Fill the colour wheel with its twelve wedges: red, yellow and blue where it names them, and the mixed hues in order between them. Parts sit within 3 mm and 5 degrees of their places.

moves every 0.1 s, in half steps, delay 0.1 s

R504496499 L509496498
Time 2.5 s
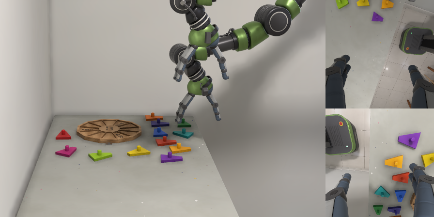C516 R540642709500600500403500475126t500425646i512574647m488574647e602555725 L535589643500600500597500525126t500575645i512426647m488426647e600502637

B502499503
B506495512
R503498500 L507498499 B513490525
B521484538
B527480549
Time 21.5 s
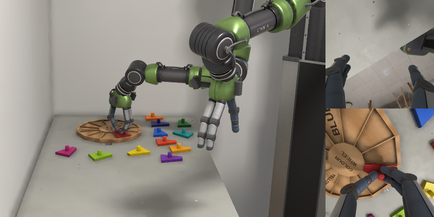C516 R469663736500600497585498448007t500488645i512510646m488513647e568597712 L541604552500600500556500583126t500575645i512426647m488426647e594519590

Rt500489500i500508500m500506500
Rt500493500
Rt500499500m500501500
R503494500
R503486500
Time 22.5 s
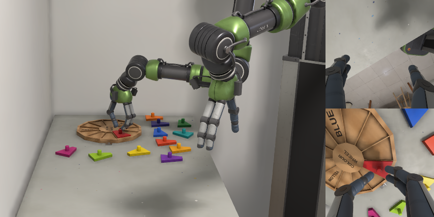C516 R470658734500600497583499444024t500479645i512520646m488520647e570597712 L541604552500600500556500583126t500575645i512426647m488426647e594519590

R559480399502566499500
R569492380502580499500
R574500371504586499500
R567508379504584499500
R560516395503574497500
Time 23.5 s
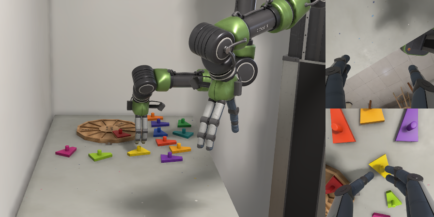C516 R489659699500600501517501401024t500479645i512520646m488520647e573597711 L541604552500600500556500583126t500575645i512426647m488426647e594519590

hold
hold
R502508499
R499518498
R499528498
R500534500t500504500i500497500m500495499
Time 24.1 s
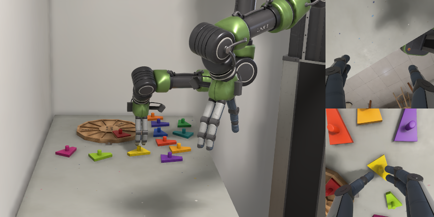C516 R489660699500600500516500401024t500479645i512520646m488520647e573597711 L541604552500600500556500583126t500575645i512426647m488426647e594519590

R502530499t500505500i500496500m500494499
R503522500t500505500i500496500m500494500
Rt500505500i500496500m500495500
R503504500t500505500i500496500m500496500
Rt500505500i500496500m500495500
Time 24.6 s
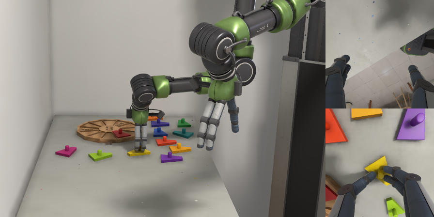C516 R488666699500600500516500401014t500484645i512516646m488514647e572597711 L541604552500600500556500583126t500575645i512426647m488426647e594519590

Rt500505500i500496500m500495500
Rt500505500i500496500m500495500
Rt500501500i500496500m500499500
R503494500t500502499i500499500m500498499
R503484500t500505497i500497498m500496498
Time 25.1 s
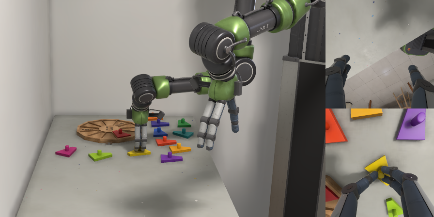C516 R488666699500600500516500401005t500489646i512511647m488510647e572597711 L541604552500600500556500583126t500575645i512426647m488426647e594519590

R501468502500502500500t500506497m500495498
R498452504500506500500i500496498m500495498
R494442511500518500500
R486440517500532500500
R475446527497550503500
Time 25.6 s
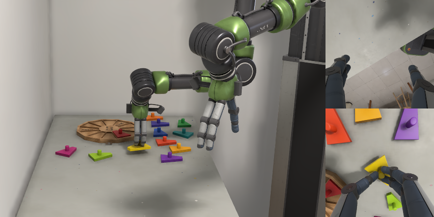C516 R488660699500600500513500401003t500490645i512511646m488509646e572597711 L541604552500600500556500583126t500575645i512426647m488426647e594519590

R466458537492564509500
R460470545487574516500
R456478553484582524500
R455482555478586530500
R452482555475592535500
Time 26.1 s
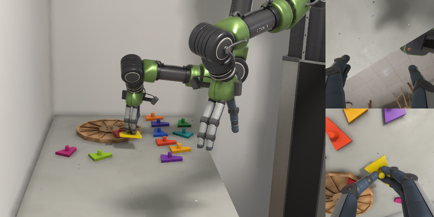C516 R481652706492600496471494405003t500490645i512511646m488509646e565597710 L541604552500600500556500583126t500575645i512426647m488426647e594519590

R452484555473596536500
R449484551470602536500
R449486551468608533500
R449488551464612528500
R449490551462616520500
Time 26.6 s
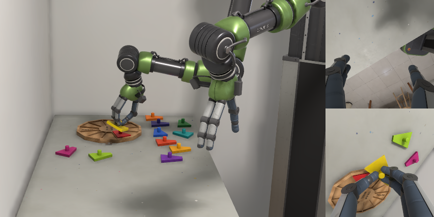C516 R470649716463593492423465446003t500490645i512511646m488509646e563597711 L541604552500600500556500583126t500575645i512426647m488426647e594519590

R448494550459618511500
R450498549459618501500
R450502549458616491500
R451504550457614481500
R451506550459610474500
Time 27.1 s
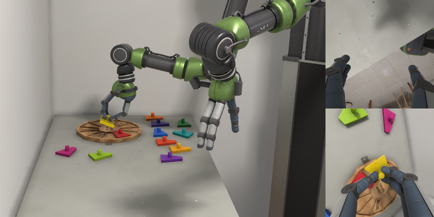C516 R459648726454589503415455528003t500490645i512511646m488509646e555595715 L541604552500600500556500583126t500575645i512426647m488426647e594519590

R452508552460606469500
R452508552461604467500
R453508553464602470500
R453508553468600472500
R455508552472596477500
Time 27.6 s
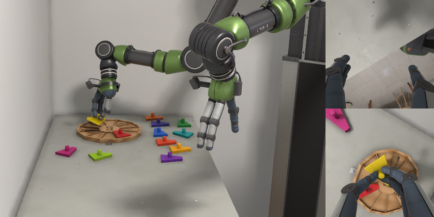C516 R450650736474596505449482584003t500490645i512511646m488509646e536589724 L541604552500600500556500583126t500575645i512426647m488426647e594519590

R452506552476592484500
R455508549481586490500
R458510544488578495500
R468516536492564497500
R478522524496548501500
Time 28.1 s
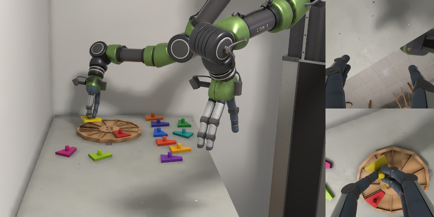C516 R439653747489599498516504599003t500490645i512511646m488509646e527582732 L541604552500600500556500583126t500575645i512426647m488426647e594519590

R487524516498530501500
R497524508500516503500
R501518504
R501510502501502502500
hold
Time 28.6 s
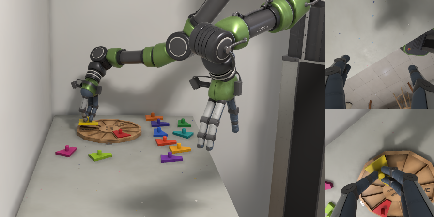C516 R436658750489599498538506592003t500490645i512511646m488509646e525581733 L541604552500600500556500583126t500575645i512426647m488426647e594519590

R503498500
hold
Rt500504499i500495498
R503498500
R503504497500504500500
R503510497502508499500
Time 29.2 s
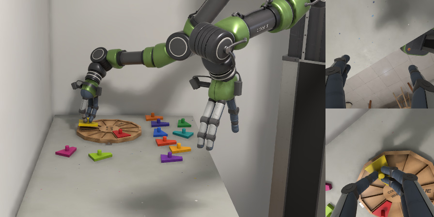C516 R436659750489599499538505592003t500490645i512511646m488509646e525581733 L541604552500600500556500583126t500575645i512426647m488426647e594519590

R505516496502508499500
R504516499502506499500
R507514499500502497500
R506510500502500496500
R504508502502500490500
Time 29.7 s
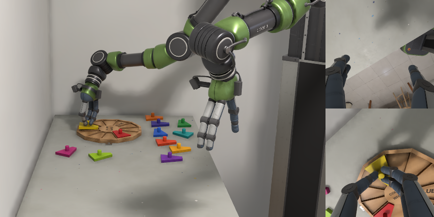C516 R436662750490599500542504591003t500490645i512511646m488509646e525581733 L541604552500600500556500583126t500575645i512426647m488426647e594519590

R500506500501500486500t500503499i500496499m500497499
R499506498501500483500t500501500i500499500m500499500
R499504498501500486500t500499500i500501500m500501500
Rt500498500i500502500m500502500
R503500500500500494500t500496500i500503500m500504500
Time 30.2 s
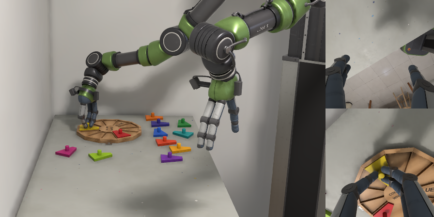C516 R436664750499600501542500591004t500489646i512512646m488509647e519576734 L541604552500600500556500583126t500575645i512426647m488426647e594519590

Rt500495500i500504500m500505500
Rt500489500i500510500m500511500
Rt500488500i500507500m500509500
Rt500488501i500504500m500506500
Rt500491501m500502500
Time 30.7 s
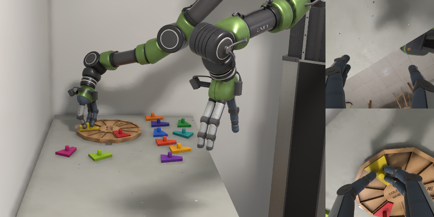C516 R436664750501600501542498591020t500482645i512520646m488518646e517575735 L541604552500600500556500583126t500575645i512426647m488426647e594519590

R503494500t500495501
R503486500t500502500i500498500m500497500
R506474500t500507499i500496499m500496499
R513460500m500496499
R533454501t500505499
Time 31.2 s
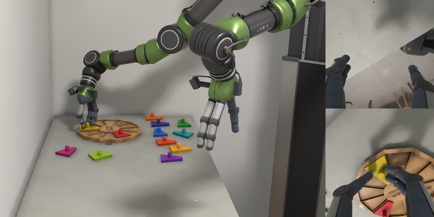C516 R436662750501600501542498591024t500478645i512519646m488518646e518576734 L541604552500600500556500583126t500575645i512426647m488426647e594519590

R557454501t500498501i500502501m500503501
R589464502498498501500i500503501
R619478503498496501500
R644488502
R659496503498494501500
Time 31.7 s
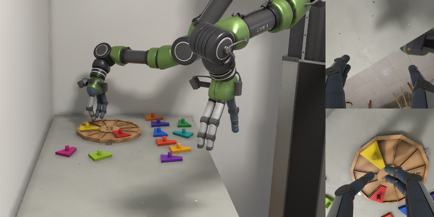C516 R448655750501600501541499591023t500479645i512519646m488519647e533586730 L541604552500600500556500583126t500575645i512426647m488426647e594519590

R666498503
R667500504500494500500
R666500503499496498500
R661504504499494498500
R650510503
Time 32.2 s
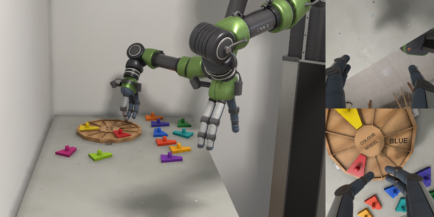C516 R480654750499600501538500592024t500479645i512520646m488520647e560596720 L541604552500600500556500583126t500575645i512426647m488426647e594519590

R629518503500496500500
R596522502
R564522501500498500500
R537518500
hold
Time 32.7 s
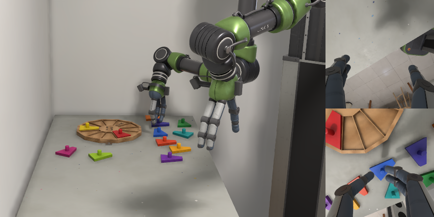C516 R503657750499600500536500593024t500479645i512520646m488520647e575597710 L541604552500600500556500583126t500575645i512426647m488426647e594519590

hold
R504500502
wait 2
R501506502
R503516503
R503528503
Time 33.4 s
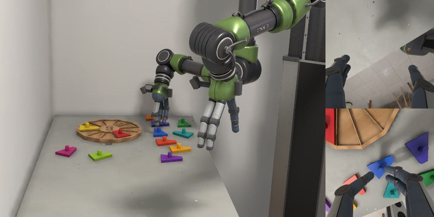C516 R506659751499600500536500593024t500479645i512520646m488520647e576597709 L541604552500600500556500583126t500575645i512426647m488426647e594519590

R503532503t500504500i500496500m500495500
R501530502t500505500i500495500
R503522500m500494500
Rt500505500i500495500m500494500
R503504500t500505500i500495500m500494500
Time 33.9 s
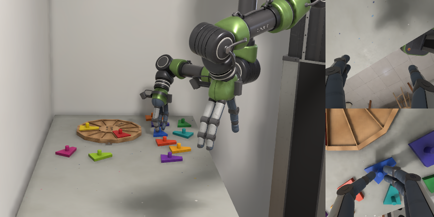C516 R506665751500600500535500593016t500483645i512516646m488515647e575597710 L541604552500600500556500583126t500575645i512426647m488426647e594519590

Rt500505500i500495500m500494500
Rt500505500i500495500m500494500
Rt500502500i500495500m500494500
Rt500502499i500498499m500498499
R503494500t500505498i500496498m500497498
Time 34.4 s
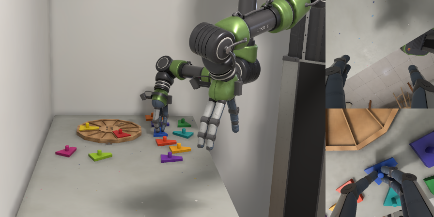C516 R506666751499600500536500593005t500488646i512511647m488508648e575597710 L541604552500600500556500583126t500575645i512426647m488426647e594519590

R503484500t500506497
R500470500500498500500t500507497i500495498m500496498
R498454501500494500500t500506498
R491444505501484502500m500495498
R485440510504470502500
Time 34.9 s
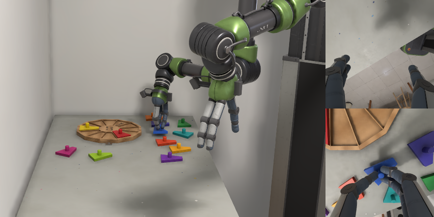C516 R506663751500600500535500594003t500489645i512510647m488508647e575597710 L541604552500600500556500583126t500575645i512426647m488426647e594519590

R473444515512456508500
R463454518527444516500
R454464521539428524500
R450470525549414526500
R450474527555400524500
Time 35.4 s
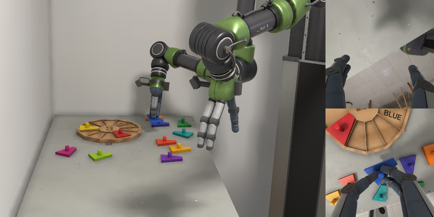C516 R499652754491599511506490599003t500489645i512510647m488508647e573597712 L541604552500600500556500583126t500575645i512426647m488426647e594519590

R448478532557390517500
R448484534553384507500
R445488537550380497500
R446492538544378486500
R445498540539378475500
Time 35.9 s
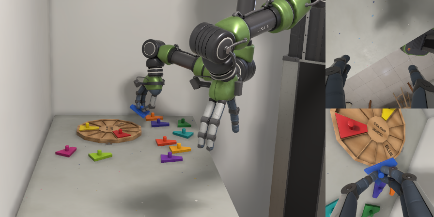C516 R488648761465589529442455568002t500489645i512510647m488508647e571597713 L541604552500600500556500583126t500575645i512426647m488426647e594519590

R443506538530380461500
R442512537524386448500
R442518534513396436500
R442522531504410428500
R447522524498426428500
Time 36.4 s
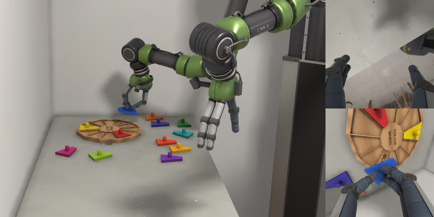C516 R476650768469593518405470492002t500489645i512510647m488508647e555595720 L541604552500600500556500583126t500575645i512426647m488426647e594519590

R459518517495444436500
R471518509496458453500
R484520506498470470500
R493522504500480487500
R498522504
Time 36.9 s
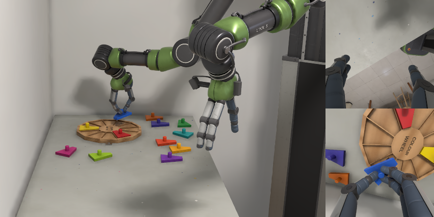C516 R468655772504599510411508454002t500489645i512510647m488508647e530585728 L541604552500600500556500583126t500575645i512426647m488426647e594519590

R500516503
R501510502
hold
hold
hold
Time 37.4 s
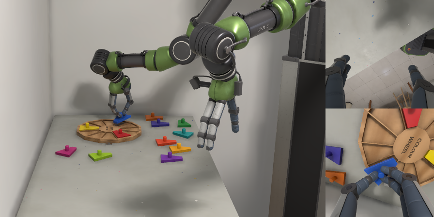C516 R467658772505599510414510450002t500489645i512510647m488508647e528584729 L541604552500600500556500583126t500575645i512426647m488426647e594519590

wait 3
R501504502497496503500
R501510502494492505500
R501514502
R503516500
R502512499497498503500
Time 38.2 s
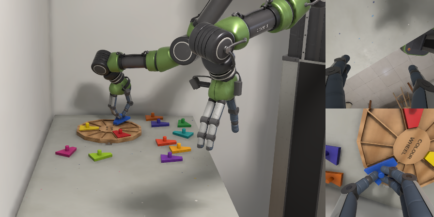C516 R467660772503600508415507448002t500489645i512510647m488508647e529584729 L541604552500600500556500583126t500575645i512426647m488426647e594519590

R502510496495500504500
R502508499491500505500
R504508502485500507500t500504498i500497499m500497499
R504506505485500507500t500501500i500499500m500499500
R504504505485500507500t500499500i500501500m500501500
